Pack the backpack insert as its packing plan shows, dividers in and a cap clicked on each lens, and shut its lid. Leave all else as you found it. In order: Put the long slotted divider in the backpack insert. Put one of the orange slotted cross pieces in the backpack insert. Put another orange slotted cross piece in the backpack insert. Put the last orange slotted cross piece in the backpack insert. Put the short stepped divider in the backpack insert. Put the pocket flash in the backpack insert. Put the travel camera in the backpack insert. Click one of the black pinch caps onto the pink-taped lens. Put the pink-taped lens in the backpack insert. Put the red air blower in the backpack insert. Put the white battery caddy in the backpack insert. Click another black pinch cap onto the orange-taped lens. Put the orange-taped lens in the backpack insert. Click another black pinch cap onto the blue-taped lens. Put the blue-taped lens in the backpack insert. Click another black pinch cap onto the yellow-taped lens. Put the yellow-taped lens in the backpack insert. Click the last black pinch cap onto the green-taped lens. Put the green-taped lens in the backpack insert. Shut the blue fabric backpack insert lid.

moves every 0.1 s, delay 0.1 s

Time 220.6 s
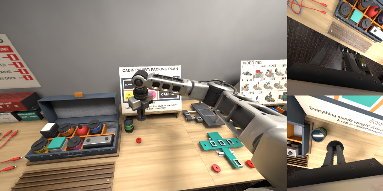C534 R497595346500600500582500557011e566547327 L396560271500600500594500535062e377531206 E480534

R467504503e468498501
R480506502501498501500e481500500
R492505501
hold
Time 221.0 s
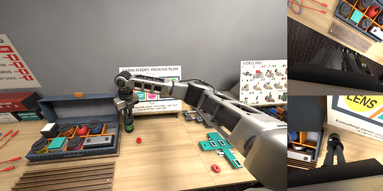C534 R482597347500600500581500559011e552547328 L396560271500600500594500535062e377531206 E480534

hold
hold
hold
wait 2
R500507499
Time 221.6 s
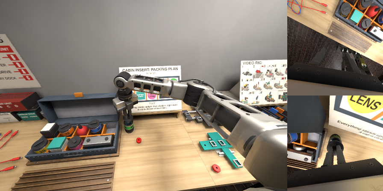C534 R482597347499600500581500559011e551547328 L396560271500600500594500535062e377531206 E480534

R499514498500501499500
R499515499
R500512500500500500500
R501509500
